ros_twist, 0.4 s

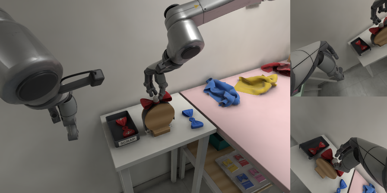R 600 -97 173, 0 -2 -100, 98 18 0, 19, tips 16 33 134, 26 69 135, 7 67 135, -11 43 72. L 505 187 237, 0 0 -100, -100 7 0, 19, tips 16 -26 122, 17 -75 123, 7 -47 80, -11 -43 71. Base. Camera 146 166 520, 75 -36 -56, -48 -88 -7

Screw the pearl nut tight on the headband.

right_twist: {linear: {x: 0.002, y: 0.001, z: -0.006}, angular: {x: 0.01, y: -0.01, z: 0.12}}
right_gripper: {position: 0.008}
right_thumb: {thumb_x: -0.001, thumb_y: 0.009, thumb_z: 0.000}
right_index: {index_x: 0.000, index_y: -0.011, index_z: 0.000}
right_middle: {middle_x: 0.000, middle_y: -0.015, middle_z: 0.000}
right_ring: {ring_x: 0.000, ring_y: 0.000, ring_z: 0.000}
left_twist: {linear: {x: 0.000, y: 0.001, z: 0.000}, angular: {x: 0.00, y: 0.00, z: 0.00}}
left_gripper: {position: 0.019}
left_thumb: {thumb_x: 0.000, thumb_y: 0.000, thumb_z: 0.000}
left_index: {index_x: 0.000, index_y: 0.000, index_z: 0.000}
left_middle: {middle_x: 0.000, middle_y: 0.000, middle_z: 0.000}
left_ring: {ring_x: 0.000, ring_y: 0.000, ring_z: 0.000}
cmd_vel: {linear: {x: 0.000, y: 0.000}, angular: {z: 0.000}}
